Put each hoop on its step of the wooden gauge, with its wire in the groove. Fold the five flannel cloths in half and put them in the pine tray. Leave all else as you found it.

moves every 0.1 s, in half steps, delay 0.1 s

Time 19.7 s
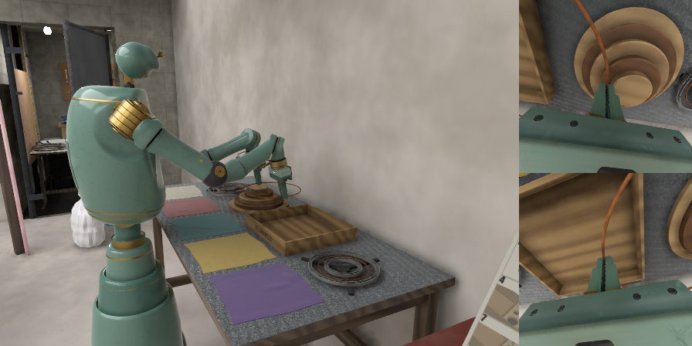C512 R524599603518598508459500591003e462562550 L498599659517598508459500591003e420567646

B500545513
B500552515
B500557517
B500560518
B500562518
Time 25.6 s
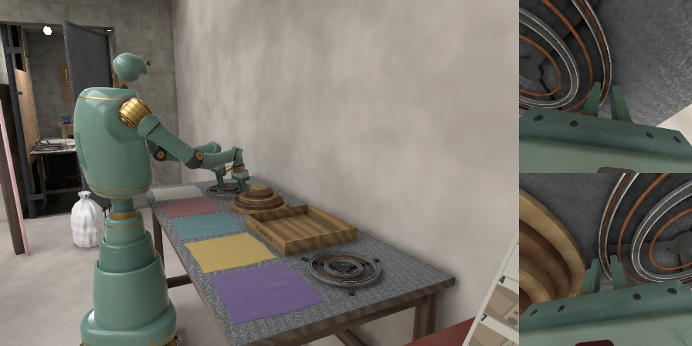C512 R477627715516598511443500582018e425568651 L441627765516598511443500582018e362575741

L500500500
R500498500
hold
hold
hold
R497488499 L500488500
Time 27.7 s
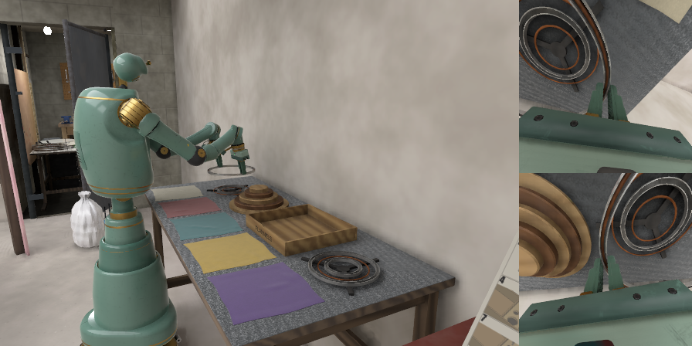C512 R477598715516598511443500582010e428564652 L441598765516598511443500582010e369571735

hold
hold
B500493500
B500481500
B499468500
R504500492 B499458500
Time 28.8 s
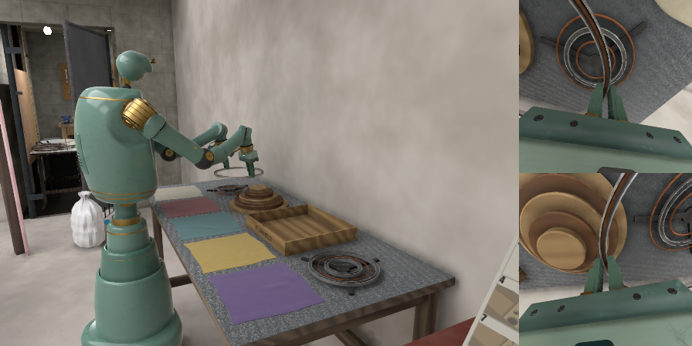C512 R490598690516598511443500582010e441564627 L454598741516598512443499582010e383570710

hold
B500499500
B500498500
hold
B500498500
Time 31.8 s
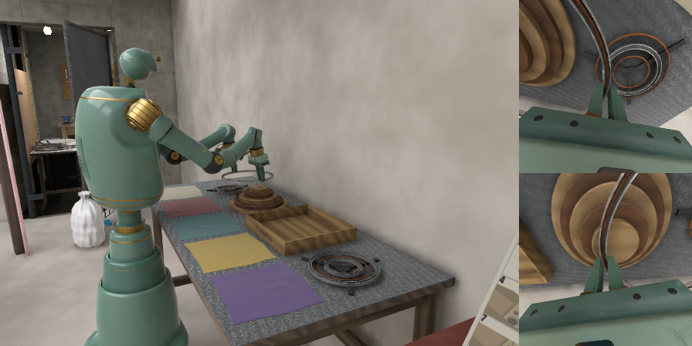C512 R502598670516598511443500583010e452564607 L466598720516598511443500582010e394570690

B499489500
B500489500
B500489500
B500489500
B500490500
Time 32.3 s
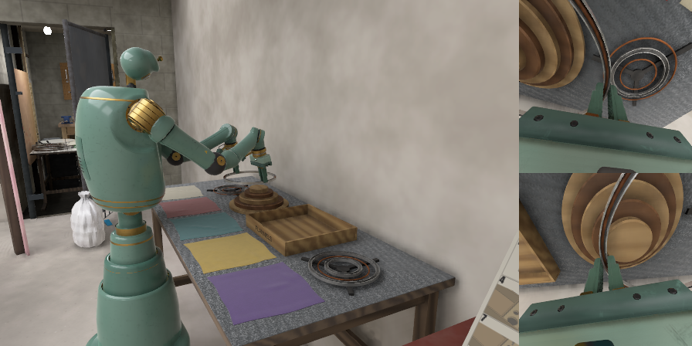C512 R505598664516598511444500583010e455564601 L469598715516598511443500582010e396570685

B500490500
B500490500
B500491500
B499491500
B499491500
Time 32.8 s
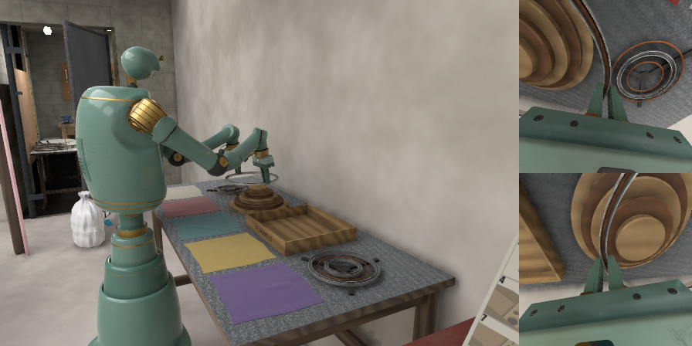C512 R508598659516598511444500583010e458564596 L471598710516598511443499582010e399570679

B500492500
B500493500
R498500501 B500493500
B500493500
B500494500
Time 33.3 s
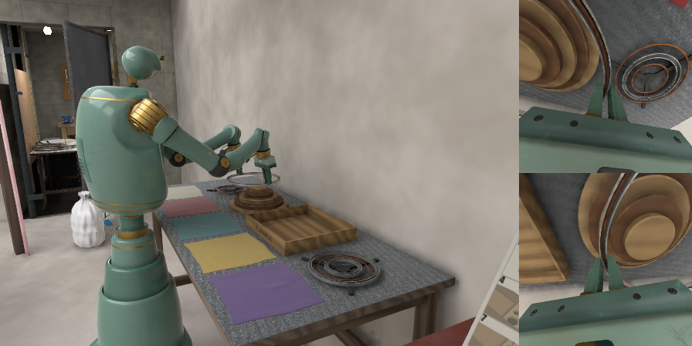C512 R509598656516598511444500583010e460564593 L473598706516598511443500582010e401570677

B500495500
B500495500
B500495500
B500496500
B500497500
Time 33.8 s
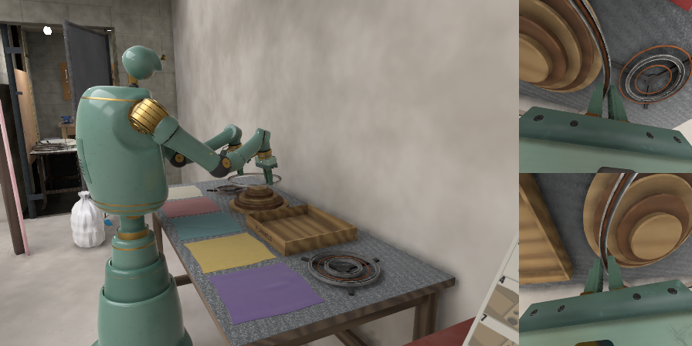C512 R511598653516598511444500583010e461564590 L475598704516598511443500582010e403570674

hold
B500499500
B500499500
B500498500
B500494500
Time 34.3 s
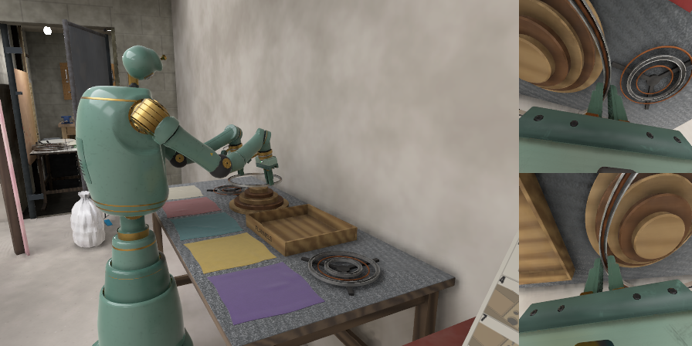C512 R511598653516598511444500583010e462564589 L475598703516598511443500582010e403570673

B499489500
B499487500
B500492500
hold
hold
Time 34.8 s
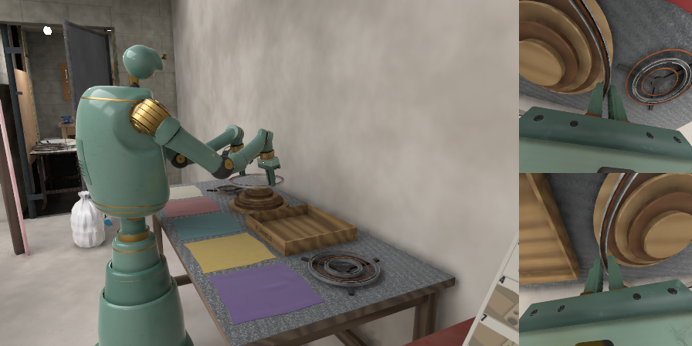C512 R513598648516598511444500583010e464564586 L477598698516598512443499582010e405570669

hold
hold
hold
hold
hold
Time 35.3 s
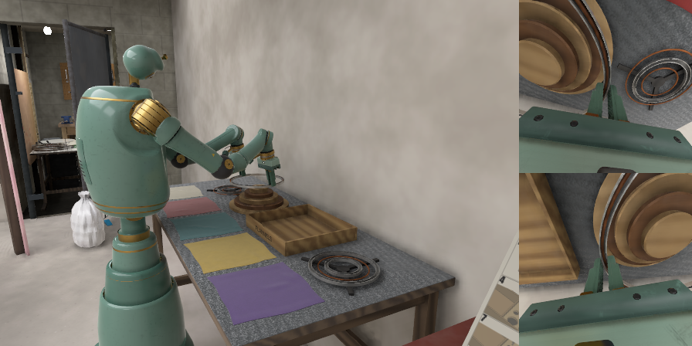C512 R513598649516598511444500583010e464564586 L477598699516598511443500582010e405570669

hold
hold
R504512499500500500500 L504512499500500500500
R506524498 L506524498
R508534497 L508534499
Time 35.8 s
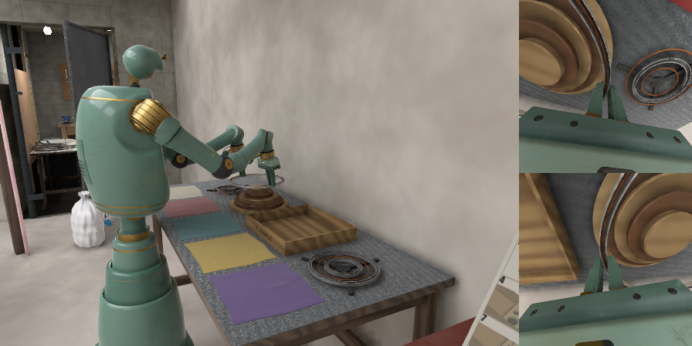C512 R513599649516598511444500583010e464564586 L477599699516598511443499582010e405570670

R508538497 L508540499
R506544498 L506544498
R504546499 L502546499
R501544497 L500544500
R499542498 L500542500
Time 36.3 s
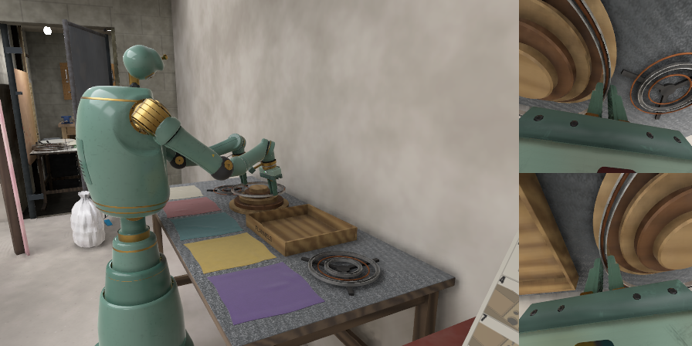C512 R515611648516598511444500583010e463565584 L479611699515598511444500583010e402572673

R497538499 L498538501
R499532498 L498530501
R499518498 L499516503
L501504502
hold
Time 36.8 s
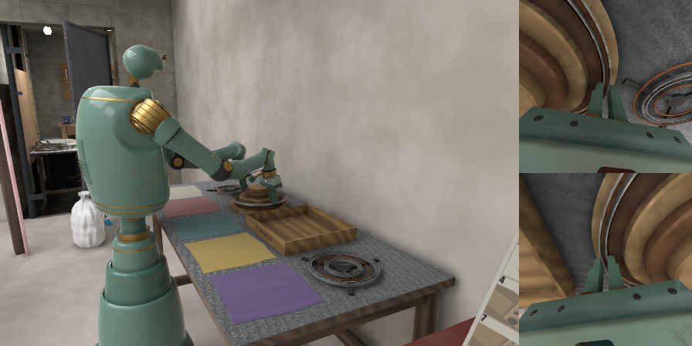C512 R515619648516598511444500583010e463566584 L479619698515598511444500583010e401573674

hold
R500502500 L499500503
R500504500 L499504503
R500506500 L501506502
R500506500 L501504502
L501502502
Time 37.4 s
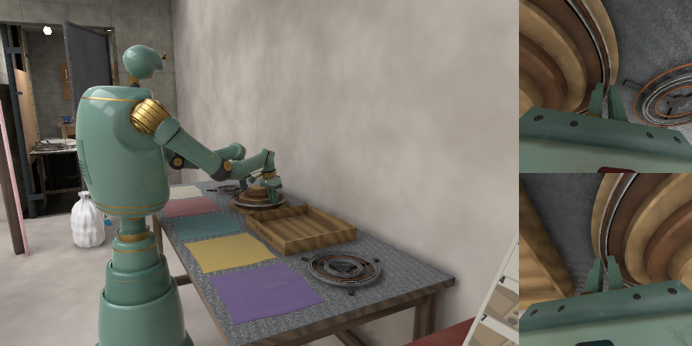C512 R515620648516598511444500583010e463566585 L479620699516598511444500583010e401573675

R499500498500498500510 L500500500500498500510
R499498498500498500506 L498498501500498500506
hold
hold
hold
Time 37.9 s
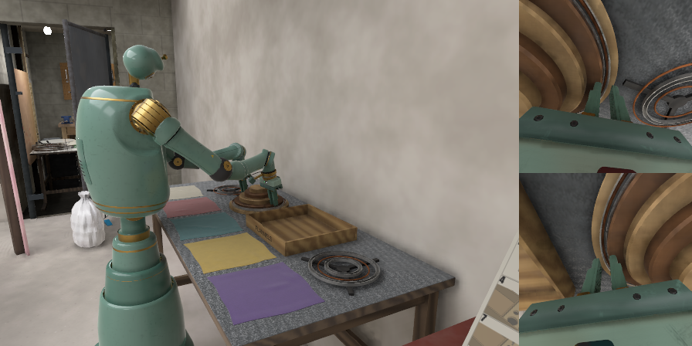C512 R515620648516598511444500583016e463566584 L479620699515598511443500582016e401573675

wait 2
R500482500 L500482500
R498462501500500500497 L500462500500500500496
R499448503500498500500 L501448496
R495444504498496501500 L499444492500498500500
R487442511498496501500 L500442483500494500500e514492480
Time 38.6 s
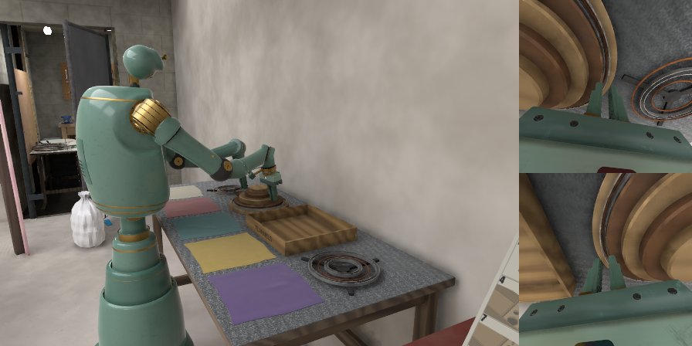C512 R515613649516598512443500582013e463566584 L479614699516598511443500582012e402573673

R479446518498494501500 L500444477500492500500e515490476
R475452519500494500500 L500452470500494500500e514492478
R477460519500494500500 L500462470500496500500e509494484
R485480512 L500480481e506496494
R496492506 L502492493
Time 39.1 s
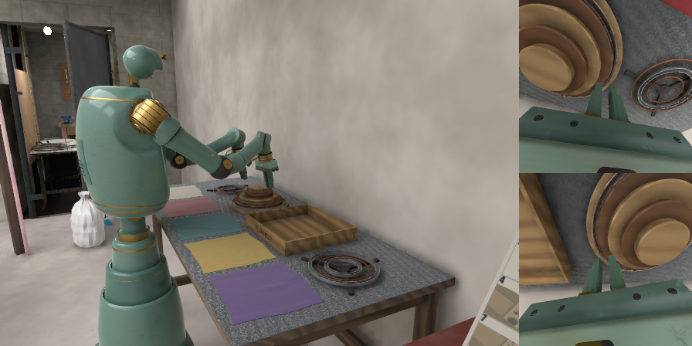C512 R510600652515598512439500579013e462564588 L479600693516598512439500579012e405571668

hold
hold
hold
B500506501
B501516502
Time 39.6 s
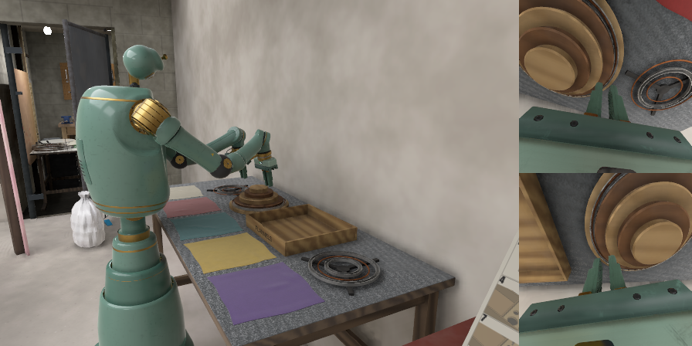C512 R510599653515598512439500579013e462564588 L479599692515598512439500579012e405571668

B502526503
B503536504
B503546505
B504553506
B504558507
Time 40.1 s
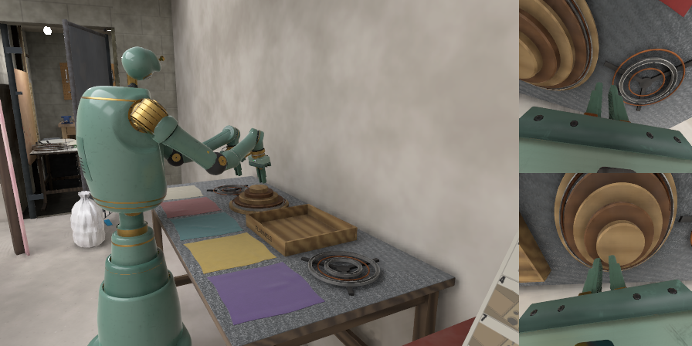C512 R499599674515598512437500578013e453564609 L469599713515598512438500578012e395571687

B504561508
B504561508
L499498498500498500500 B504559507
B504555506
B504549506
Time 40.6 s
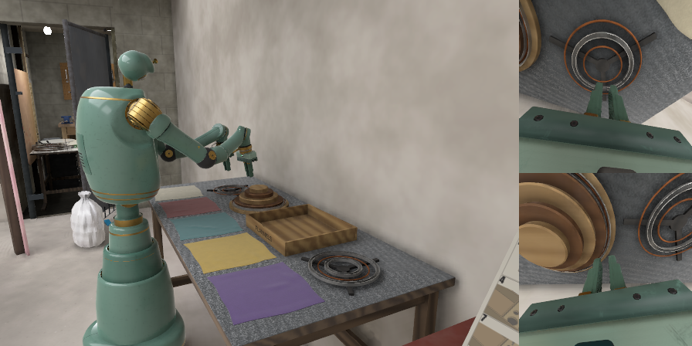C512 R485599704515598512435500576013e441564634 L453599741515598513435500576012e381570711

B503541505
B502532504
B501521503
B501510501
hold
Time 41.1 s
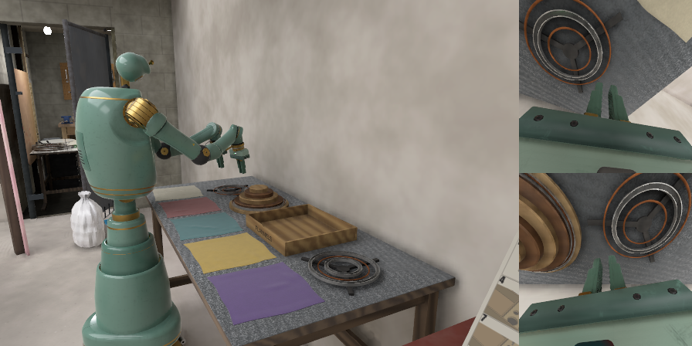C512 R475599721515598512434500575013e432564654 L443599758515598513434500575012e370570729

hold
hold
hold
hold
hold
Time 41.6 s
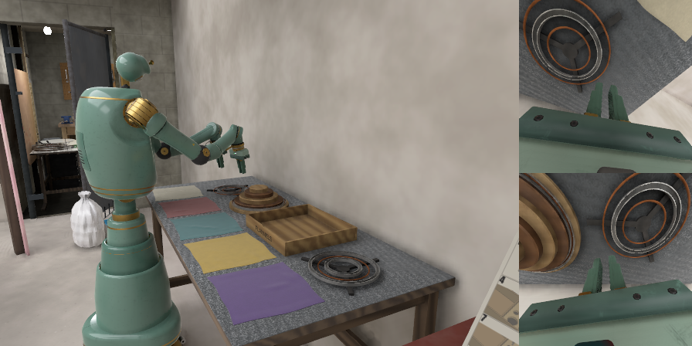C512 R476599721515598512434500575013e432564654 L443599758515598513434500575012e371570730

R500510500 L500510500
R498522501 L498522501
R500532500 L496532499
R500536500500498500500 L496538499
R500542500 L496542499500498500500
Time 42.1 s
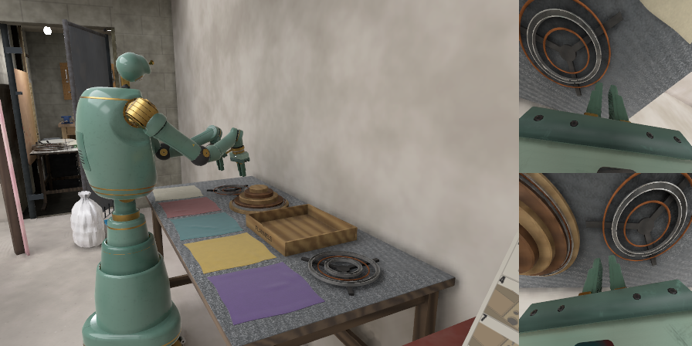C512 R476604721514598512434500575013e432564653 L443604758515598513434500575012e369572730

R500544500 L496544501
R498546501 L498546501
R498546501500498500500 L498548501
R500546500 L497546499
R500546500 L497544499
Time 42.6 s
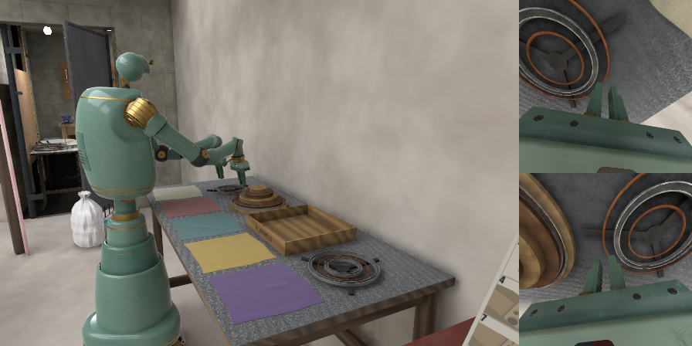C512 R476617721514598512433500574013e431566653 L442617758514598513433500574012e366574733

R500542500 L500540500
R498538501 L500540500
R500530500 L500532500
R500526500 L498526501
R500514500 L498514501
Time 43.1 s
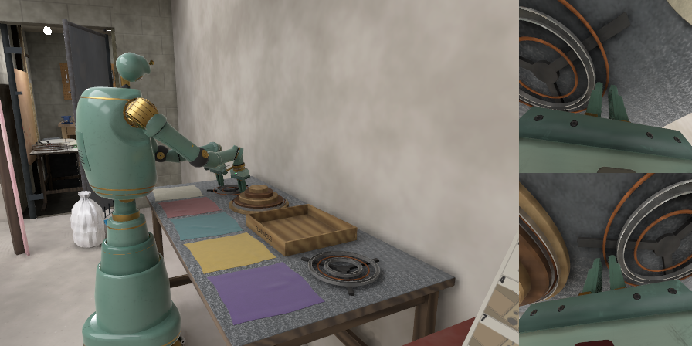C512 R476627721514598512433500574013e430566653 L442627758514598513433500574012e364575734

hold
R499500498
R499500498
R500500500500500500487 L500500500500498500488
hold
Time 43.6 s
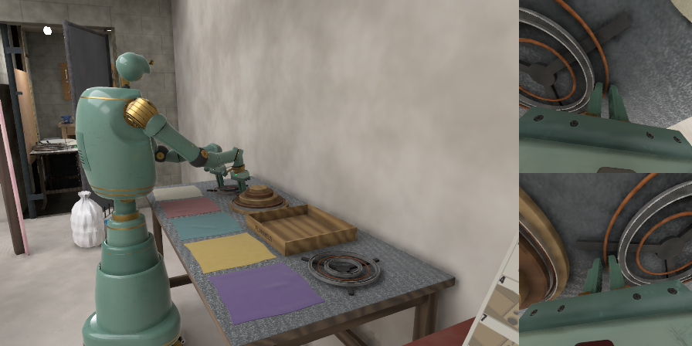C512 R476628721514598512433500574013e429566654 L442628758514598513433500574012e363575735

hold
hold
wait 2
R499488498 L498488501
R499476498 L500476500
R499468498 L500468500
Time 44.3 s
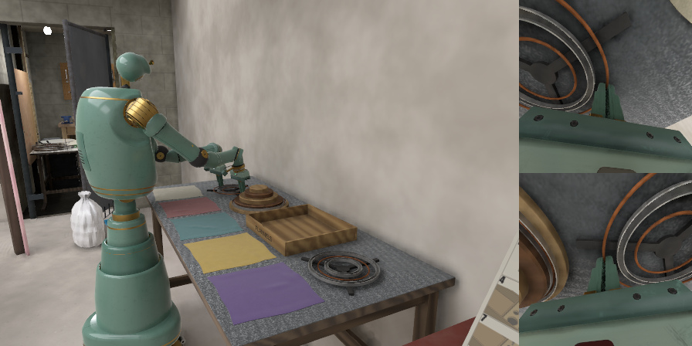C512 R476626722514598513433500574003e429566653 L442626758515598513433500574003e364575734

R500464500 L500464500e504496501
R500458500 L500458500
R500454500 L500454500
R500454500 L500454500
R500452500 L500452500
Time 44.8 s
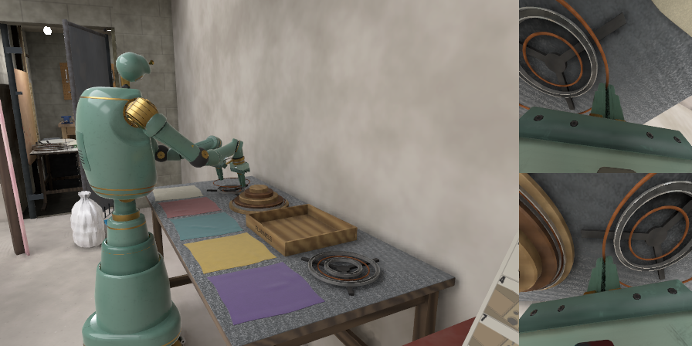C512 R476616722514598513433500574003e430566653 L442616758514598513433500574003e365575733

R500452500 L500452500
R500454500 L500452500
R500458500 L500458500
R500462500e509492501 L500462500
R500466500 L500466500e511490501
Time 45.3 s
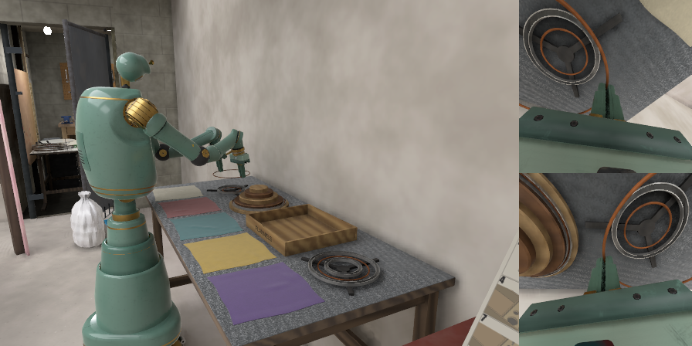C512 R476603722514598512433500574003e431564654 L442603758514598513433500574003e369572730

R500472500 L500472500e508492506
R500482500 L500482500e504494505
hold
hold
hold
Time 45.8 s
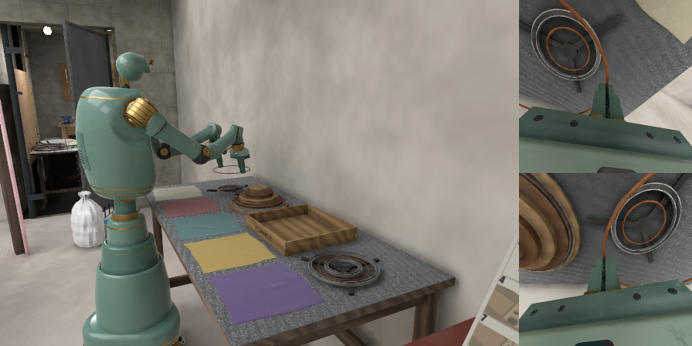C512 R476599721514598512433500574003e432563654 L442599758514598513433500574003e370571730

B500499500
B500494498
B499486495
B498478492
B498471489
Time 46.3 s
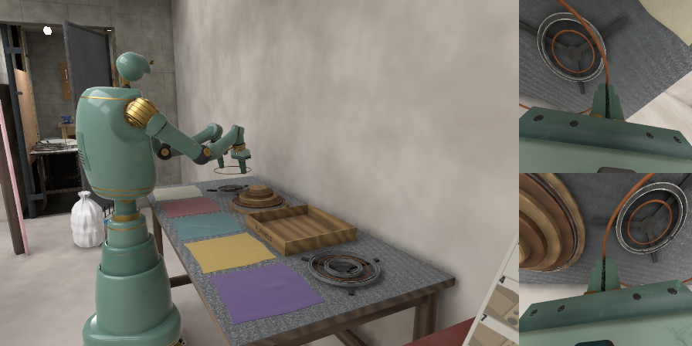C512 R479599715514598512434500575003e435563648 L446600752515598513434500575003e373571725

B498463487
B497458486
B496453484
B496449482
B496444480
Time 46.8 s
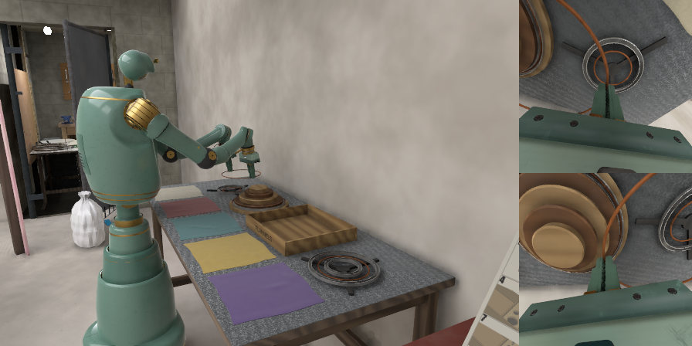C512 R491599690515598511438500578003e442563629 L460600729515598512437500578003e384571709

B496443479
B495441479
B495440479
B495442480
B496443480
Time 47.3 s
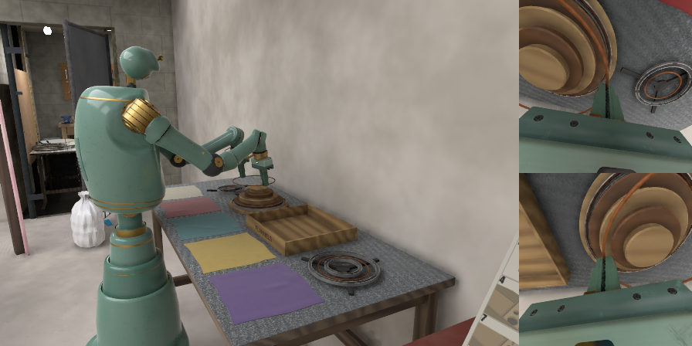C512 R509599647516598510444500583003e456563587 L481599688516598511444500583003e405571672

B496446481
B496451482
B496455484
B497461486
B498468489
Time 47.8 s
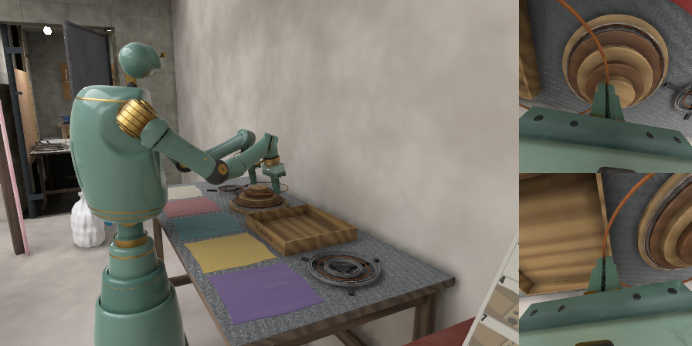C512 R519599614516598510450500586003e463563557 L494599656517598510449500586003e417571645

B499473491
B499481493
B499489496
B500495498
B502493497
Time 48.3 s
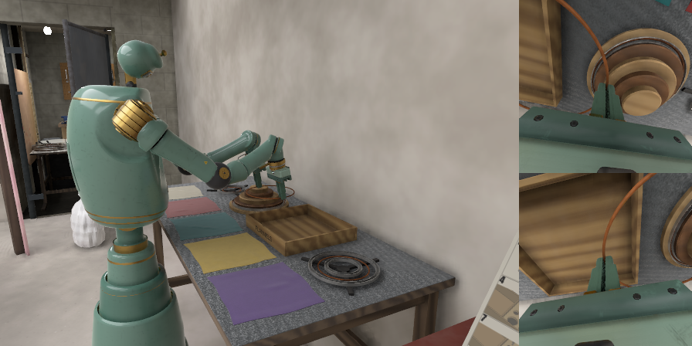C512 R523599602516598509451500587003e465563547 L499599645517598510451500587003e421571636

B504484494
B507473490
B509463486
B511455483
B513447481
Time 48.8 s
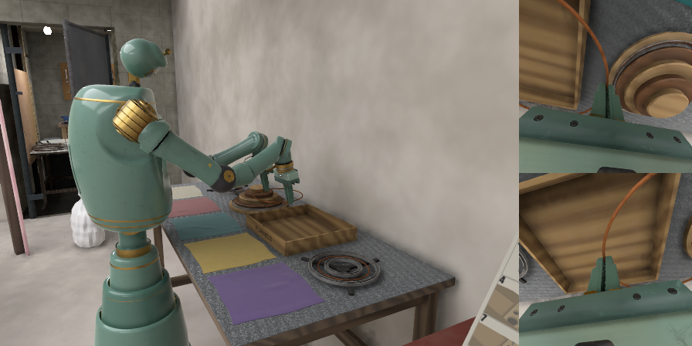C512 R533599583517598508455500589003e472563529 L510600627517598509455500589003e433571620

R499500498 B514441479
B515437476
B516433475
B516432475
B516433475
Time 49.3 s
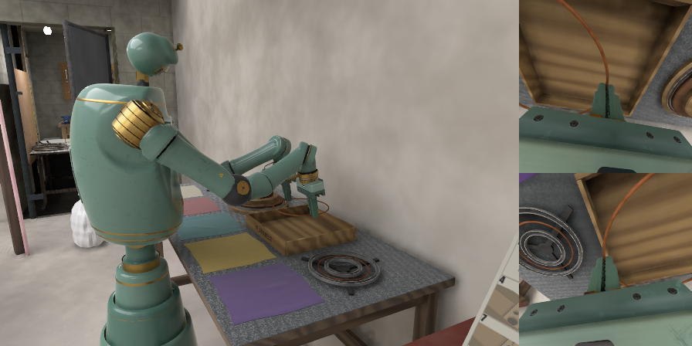C512 R551600540517598507463500593003e486563492 L533600586518598507463500593003e455571585

B515435476
B514438477
B513446480
B512453483
B510459485
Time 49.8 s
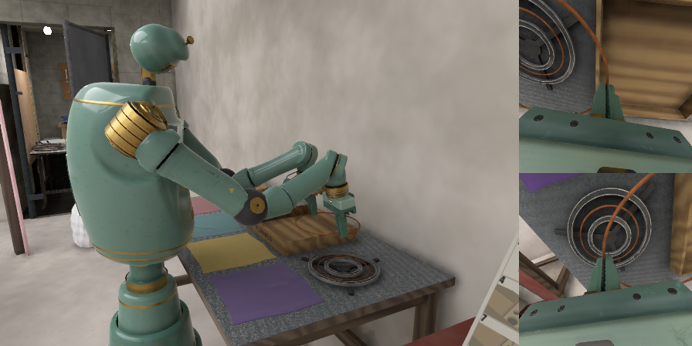C512 R564600502518598506470500595003e495563462 L549599549518598506470500595003e470571558

B507469488
B505478492
B503490496
hold
hold
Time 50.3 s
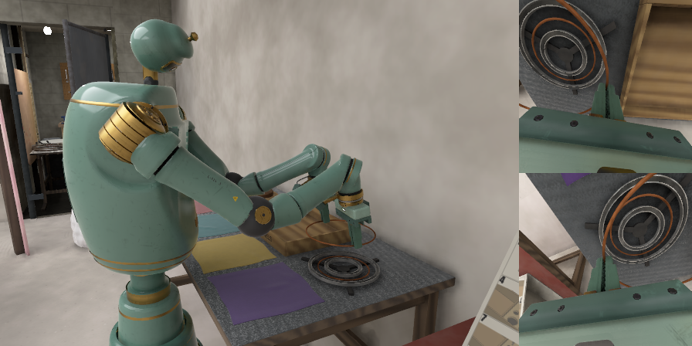C512 R568600486518598505473500596003e499563445 L555599533519598506473500596003e477571541

hold
hold
hold
hold
hold
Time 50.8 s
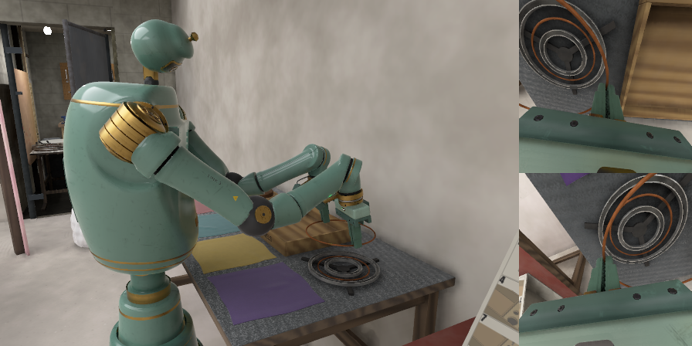C512 R568600486518598505473500596003e499563445 L555600534519598505473500596003e477571541

hold
R501508497 L502508499
R505518496 L506518498
R508528497 L508528497
R509530495 L508530497
R509534495 L507534495
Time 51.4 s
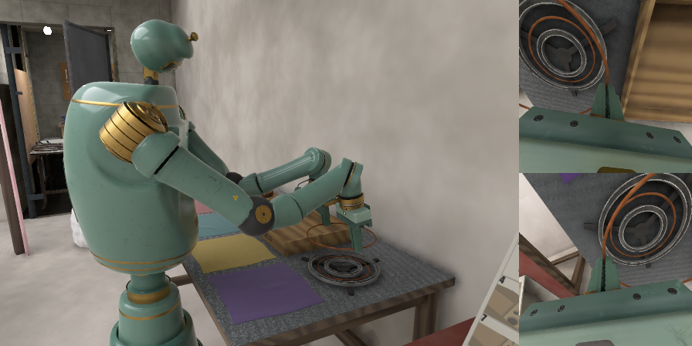C512 R569603486518598505473500596003e499563445 L556603533518598505473500596003e477571543

R507536495 L507536495
R505538496 L508538497
R505540496 L506540498
R503540497 L504540499
R501538497 L500538500
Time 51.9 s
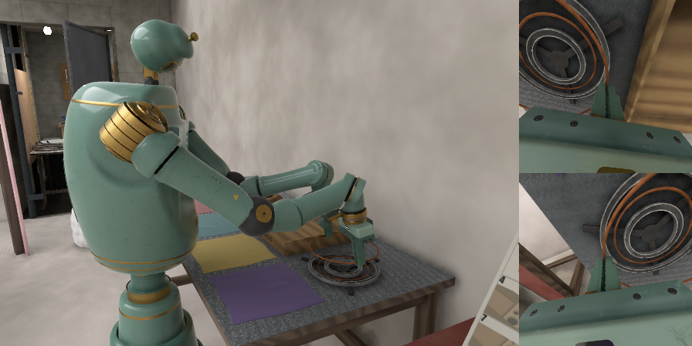C512 R571613485518598505473500596003e499563445 L557613532518598505473500596003e478571546

R500536500 L499534503
R499532498 L498532501
R499528498 L500528500
R499524498 L501524502
R497512499 L499514503
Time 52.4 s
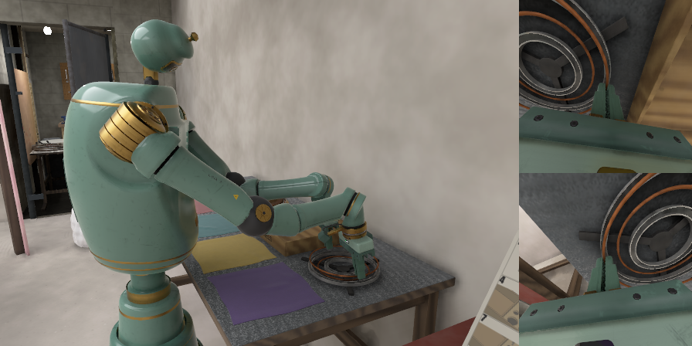C512 R571623485518598505473500596003e498564446 L558623532519598505473500596003e477572548

R497504499
hold
hold
R502502499 L501502502
R502504499 L503504501
